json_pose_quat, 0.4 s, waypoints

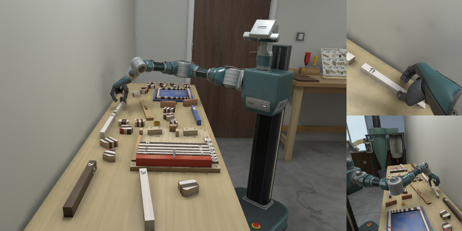R 503 -615 882, -1 -1 -100, 66 -75 0, 31, tips 15 24 124, 24 70 125, 6 70 125, -10 40 66, -21 39 60. Base. Camera 1421 684 1316, -69 -66 -32, -70 71 3
{"arm": {"position": [0.503, -0.615, 0.882], "rotation": [0.004, 0.935, 0.354, -0.007], "gripper": 0.031, "thumb": [0.015, 0.024, 0.124], "index": [0.024, 0.070, 0.125], "middle": [0.006, 0.070, 0.125], "ring": [-0.010, 0.040, 0.066], "little": [-0.021, 0.039, 0.060]}, "base": [0.000, 0.000, 0.000]}

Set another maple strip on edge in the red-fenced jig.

{"arm": {"position": [0.501, -0.613, 0.859], "rotation": [0.000, 0.937, 0.350, 0.002], "gripper": 0.022, "thumb": [0.015, 0.028, 0.124], "index": [0.024, 0.066, 0.125], "middle": [0.006, 0.066, 0.125], "ring": [-0.011, 0.040, 0.066]}}
